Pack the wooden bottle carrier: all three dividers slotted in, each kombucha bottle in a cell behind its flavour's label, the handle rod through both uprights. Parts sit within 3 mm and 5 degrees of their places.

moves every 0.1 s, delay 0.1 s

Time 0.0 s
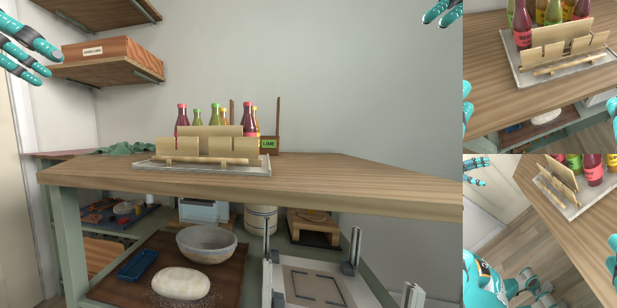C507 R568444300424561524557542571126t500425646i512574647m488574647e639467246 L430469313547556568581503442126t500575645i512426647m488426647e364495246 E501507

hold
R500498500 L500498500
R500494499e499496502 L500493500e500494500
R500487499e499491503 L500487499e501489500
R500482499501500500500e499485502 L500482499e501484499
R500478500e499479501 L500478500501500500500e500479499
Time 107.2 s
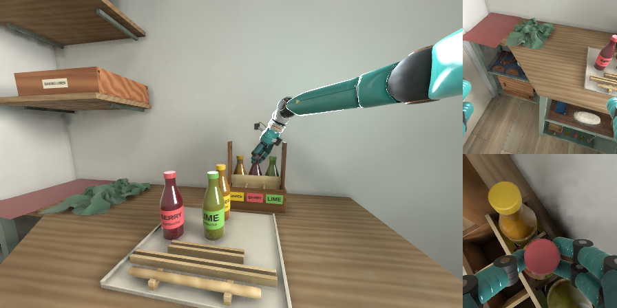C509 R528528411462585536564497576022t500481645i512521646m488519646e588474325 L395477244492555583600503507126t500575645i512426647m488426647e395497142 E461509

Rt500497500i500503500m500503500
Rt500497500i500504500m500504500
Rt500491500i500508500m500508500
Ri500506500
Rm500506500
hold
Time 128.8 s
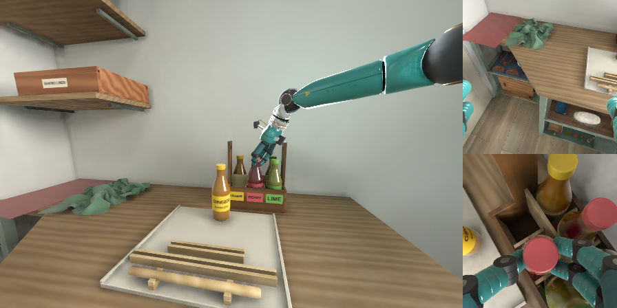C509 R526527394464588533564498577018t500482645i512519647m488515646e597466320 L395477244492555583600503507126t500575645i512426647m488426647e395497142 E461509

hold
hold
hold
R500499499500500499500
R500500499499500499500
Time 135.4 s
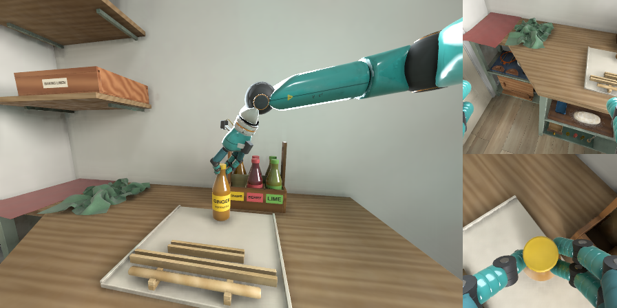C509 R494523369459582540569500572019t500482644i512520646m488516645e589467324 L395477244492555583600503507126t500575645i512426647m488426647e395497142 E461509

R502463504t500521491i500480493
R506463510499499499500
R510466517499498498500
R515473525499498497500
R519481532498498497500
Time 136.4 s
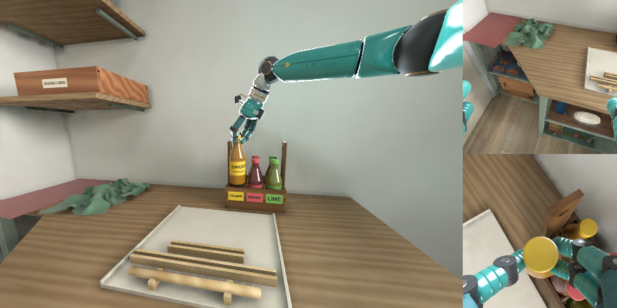C509 R509505394462586534564498577019t500482645i512519647m488516645e586462325 L395477244492555583600503507126t500575645i512426647m488426647e395497142 E461509

R503499505
hold
hold
Ri500480492m500487496
hold
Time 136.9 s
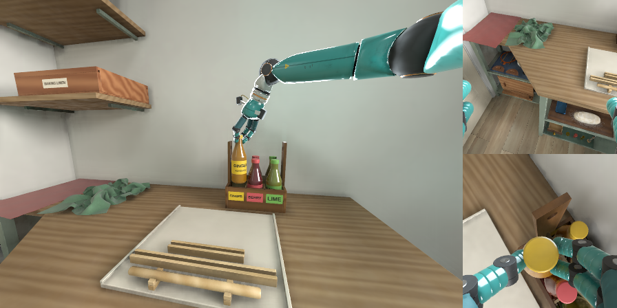C509 R510505395462586533564498577019t500482645i512519647m488516645e586462325 L395477244492555583600503507126t500575645i512426647m488426647e395497142 E461509

hold
R499503502501500501500
R498508505502500503500
R498513504502500502500
R499516501
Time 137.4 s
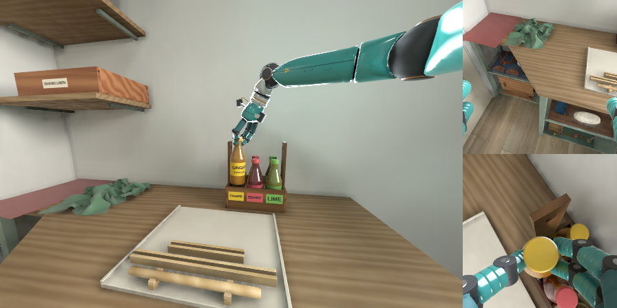C509 R509509397461585535564498577019t500482645i512519647m488516646e586464325 L395477244492555583600503507126t500575645i512426647m488426647e395497142 E461509

R500524499
R501530499
R501529500
R500523500
R500517499
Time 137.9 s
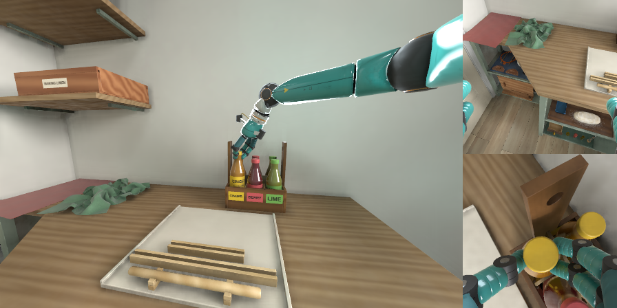C509 R509524397461585535564497577019t500482645i512519647m488516646e586469325 L395477244492555583600503507126t500575645i512426647m488426647e395497142 E461509

R500512499
R500506499
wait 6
Ri500479491
hold
hold
R501497500499500499500
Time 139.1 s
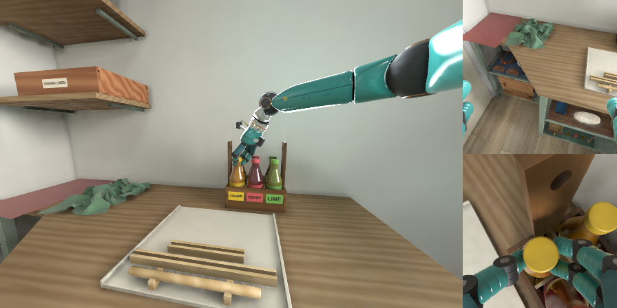C509 R509527397461585535564497577019t500482645i512519647m488516646e586471326 L395477244492555583600503507126t500575645i512426647m488426647e395497142 E461509

R500497500499500498500
R500498499499500498500
R500499499
hold
hold
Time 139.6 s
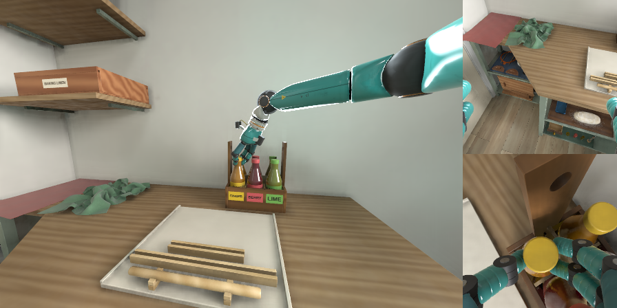C509 R509527397463586534564497577019t500482645i512519647m488515646e585471326 L395477244492555583600503507126t500575645i512426647m488426647e395497142 E461509

hold
R500500499500500499500
R500501499
R500502500
R501502500
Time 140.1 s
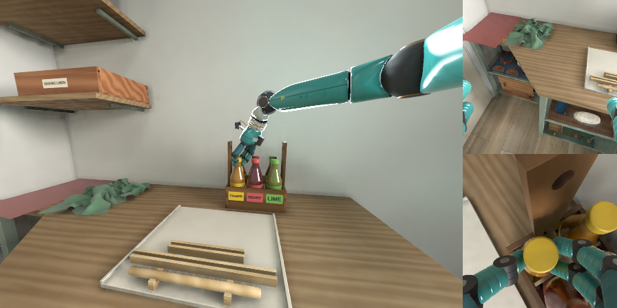C509 R509527397464587534564497577019t500482645i512519646m488515646e584471326 L395477244492555583600503507126t500575645i512426647m488426647e395497142 E461509

hold
R500500499
hold
R500500499500500499500
hold
hold
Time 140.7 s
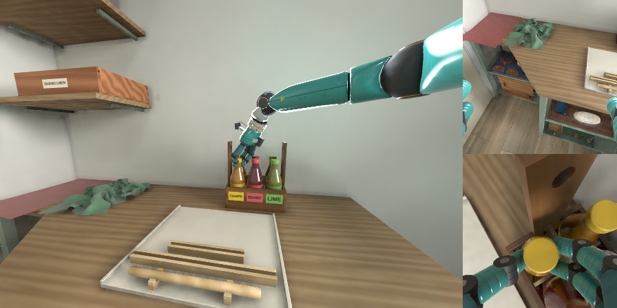C509 R509528397464587534564496577019t500482645i512519647m488516646e584471326 L395477244492555583600503507126t500575645i512426647m488426647e395497142 E461509

R500501500t500516494i500483494m500491497
Rt500505498i500494498m500497499
Rt500499500i500501500m500501500
Rt500498500i500502500m500502500
Rt500497500i500503500m500503500
Rt500496500i500503500m500504500
Rt500491500i500508499m500512500
Ri500507500m500510501
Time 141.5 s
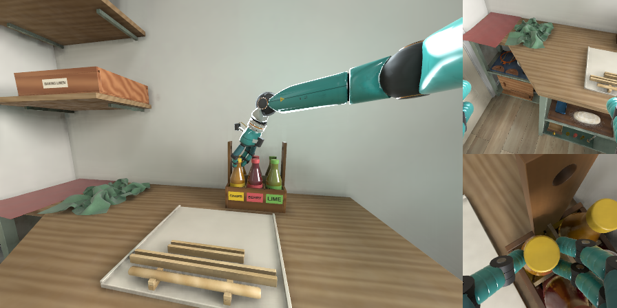C509 R509528397464587534564496577027t500478645i512524647m488520646e584471326 L395477244492556583600503507126t500575645i512426647m488426647e395497142 E461509

Ri500504500
hold
Rt500499501m500501500
hold
hold
R500488500e500491499
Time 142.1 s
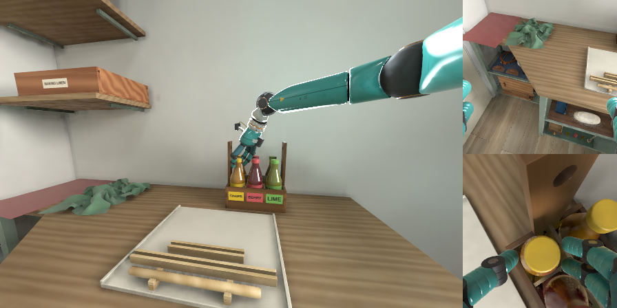C509 R509528397464587534564496577042t500470646i512529647m488529647e584471326 L395477244492555583600503507126t500575645i512426647m488426647e395497142 E461509

R500477498500499499500
R498474490500496498500
R494482478499494496500
R491492467498491494500
R489503457498489493500
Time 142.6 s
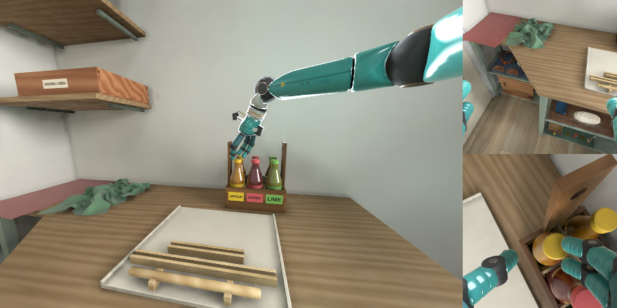C509 R507519388466589530556494582042t500470646i512529647m488529647e586465325 L395477244492555583600503507126t500575645i512426647m488426647e396497142 E461509

R489509453499488493500
R489509453499488493500
R488509453499488493500
R486511453499489493500
R485512454499491492500
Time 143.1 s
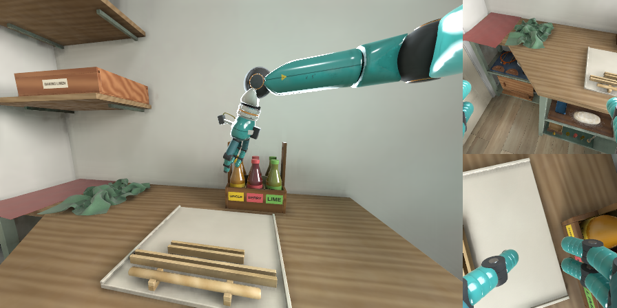C509 R500524362473594522536488593042t500470646i512529647m488529647e586464325 L395477244492555583600503507126t500575645i512426647m488426647e395497142 E461509

R484513455500492492500
R482514456501493492500
R480516456501494492500e471504508
R479518458501495492500
R478519459501497491500
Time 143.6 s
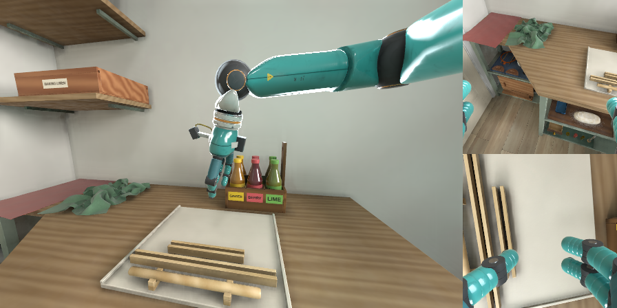C509 R490532338485597521522483596042t500470646i512529647m488529647e573467329 L395477244492556583600503507126t500575645i512426647m488426647e395497142 E461509

R476519460501498491500
R475521461501499491500
R476521464502500492500
R478520467502501493500
R483516475501501494500
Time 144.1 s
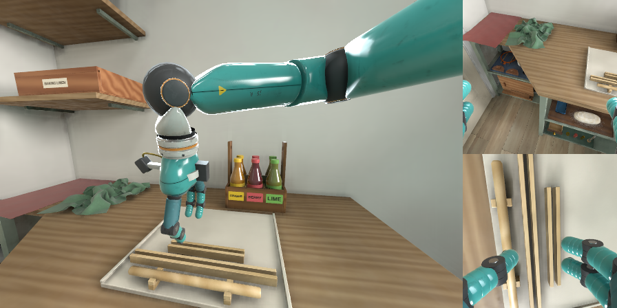C509 R477544316502597524518477596042t500470646i512529647m488529647e546474329 L395477244492556583600503507126t500575645i512426647m488426647e395497142 E461509

R488510483500500496500
R494505491
hold
R500500500500500500500
hold
R500502500t500505500i500496500m500496500
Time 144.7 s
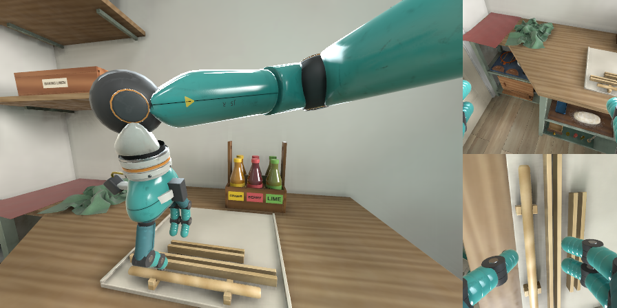C509 R474546313504597524517476596042t500470646i512529647m488529647e539476328 L395477244492555583600503507126t500575645i512426647m488426647e395497142 E461509

R499511500t500506500i500495500m500495500
R498522500t500506500i500495500m500495500
R498528501t500505500i500495500m500495500
R499529501t500503499i500498499m500498499
R499524500t500509497i500494498m500494498
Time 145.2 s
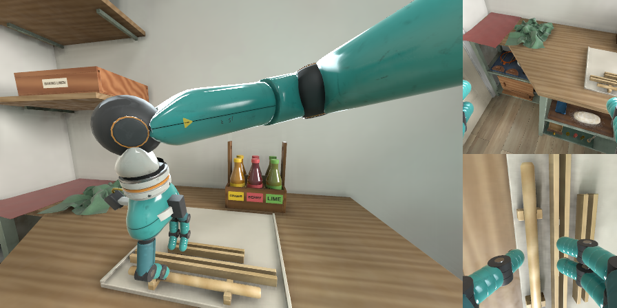C509 R474556314504597524517476596029t500477646i512523647m488523647e538483327 L395477244492555583600503507126t500575645i512426647m488426647e395497142 E461509

R500518500t500502500i500499500m500499500
R500510499t500505499i500496500m500496500
Rt500496501i500500501m500500501
hold
Rt500496501
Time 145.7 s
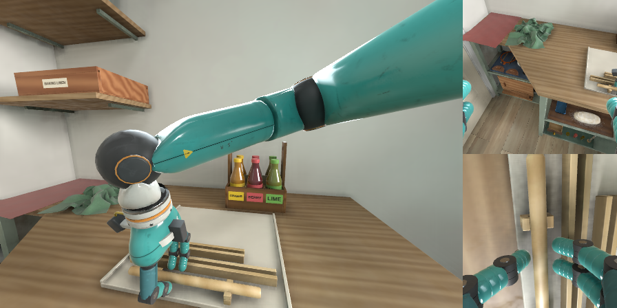C509 R473563313504597524517476596023t500480645i512520646m488520646e538486326 L395477244492555583600503507126t500575645i512426647m488426647e395497142 E461509

Rt500503500i500497500m500497500
Rt500504500i500496500m500496500
Rt500504500i500496500m500496500
Rt500504500i500496500m500496500
Rt500504500i500496500m500496500
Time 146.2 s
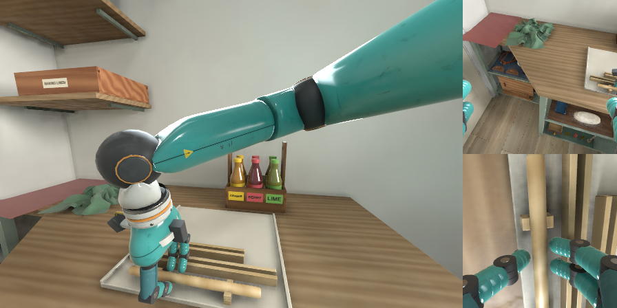C509 R474562313504597524517476596017t500483645i512516646m488516646e538486326 L395477244492555583600503507126t500575645i512426647m488426647e395497142 E461509

Rt500504500i500496500m500496500
Rt500499500i500498500m500495500
Rt500503499i500497499m500498499
Rt500511496i500492497m500493497
Rt500518492i500487495m500488495
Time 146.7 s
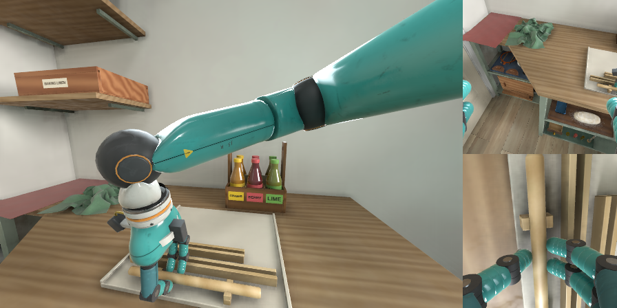C509 R474562313504597524517476596011t500485645i512514646m488513646e538486326 L395477244492555583600503507126t500575645i512426647m488426647e395497142 E461509

R500498501t500518491i500486494m500487494
R501489504501500500500t500518491i500485494m500486494
R502479511
R505476525503500499500
R508478539504500499500
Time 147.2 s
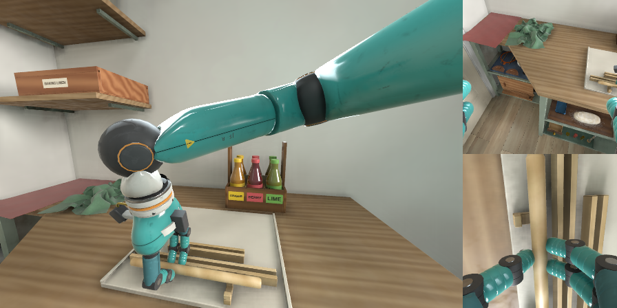C509 R474556317504597525517475595009t500487645i512513646m488513646e540481327 L395477244492555583600503507126t500575645i512426647m488426647e395497142 E461509

R509480546505500499500
R509480548505500499500
R508479547505500499500
R509479547506500499500
R509479547506500499500
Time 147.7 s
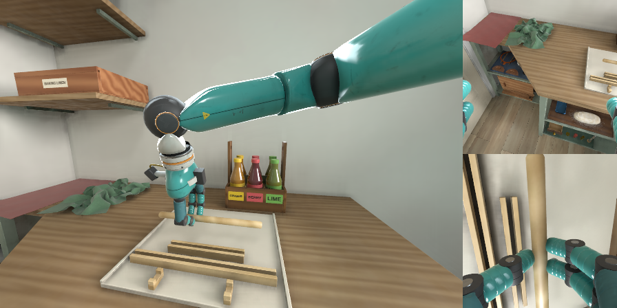C509 R479545342506594534516466592009t500487645i512513646m488513646e549473329 L395477244492555583600503507126t500575645i512426647m488426647e395497142 E461509

R509480547506500499500
R508480545505500499500
R508481542505500499500
R506485533504500499500
R505491523503500500500
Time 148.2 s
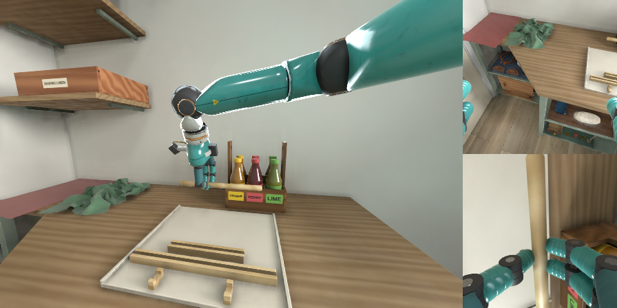C509 R484534366508590542516457589009t500487645i512513646m488513646e552468330 L395477244492555583600503507126t500575645i512426647m488426647e395497142 E461509

R502495512
R501498504501500500500
hold
hold
hold
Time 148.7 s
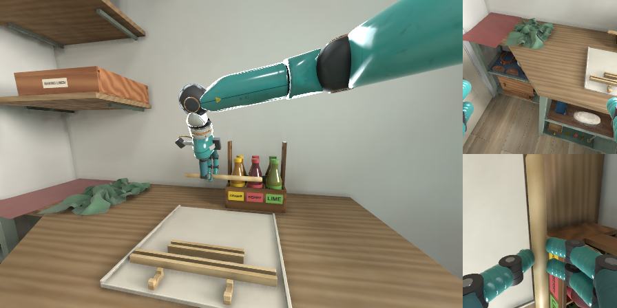C509 R485533371508589544516455588009t500487645i512513646m488513646e552468330 L395477244492555583600503507126t500575645i512426647m488426647e395497142 E461509

hold
hold
R500501499
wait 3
B502502500
B507506500
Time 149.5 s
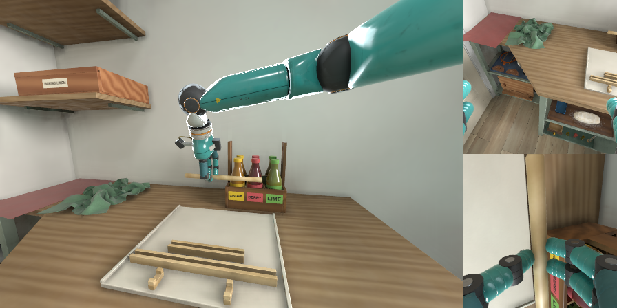C509 R485533371508589544516455588009t500487645i512513646m488513646e552468330 L395477244492555583600503507126t500575645i512426647m488426647e395497142 E461509

B514513500
B520520500
B526526500
B531530500
B534532500
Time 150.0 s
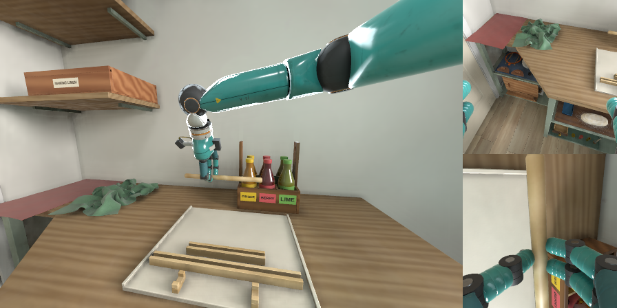C509 R485533371508589544516455588009t500487645i512513646m488513646e552468330 L395477244492555583600503507126t500575645i512426647m488426647e395497142 E461509

B535533500
B535533500
B533532500
B529529500
B524523500
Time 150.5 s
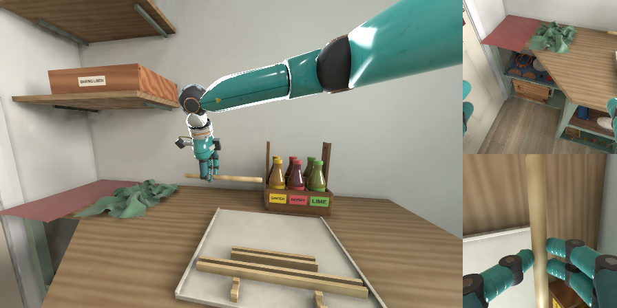C509 R485533371508589544516455588009t500487645i512513646m488513646e553468330 L395477244492556583600503507126t500575645i512426647m488426647e396497142 E462509

B518517500
B511511500
B504505500
hold
hold
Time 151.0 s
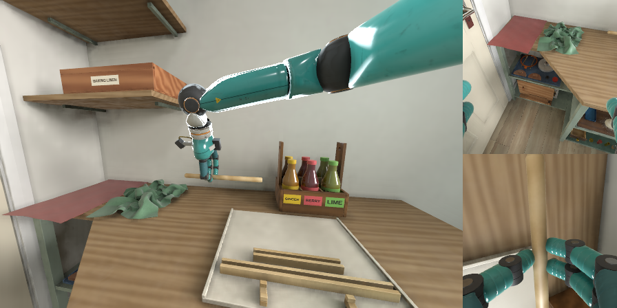C509 R485533371508589544516455588009t500487645i512513646m488513646e552468330 L395477244492555583600503507126t500575645i512426647m488426647e395497142 E461509

hold
hold
hold
hold
R500499500
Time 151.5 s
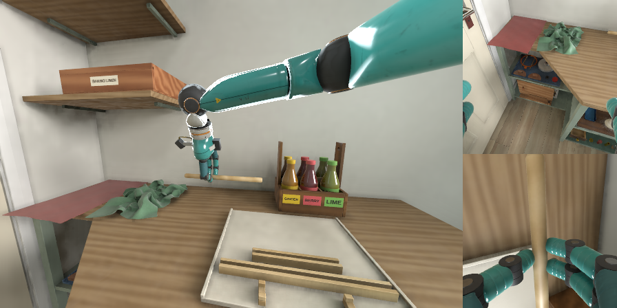C509 R485533371508589544516455588009t500487645i512513646m488513646e552468330 L395477244492555583600503507126t500575645i512426647m488426647e395497142 E461509

hold
hold
R505494511501500500500
R512488523503500500500
R518482534504500499500
R521479540504500499500
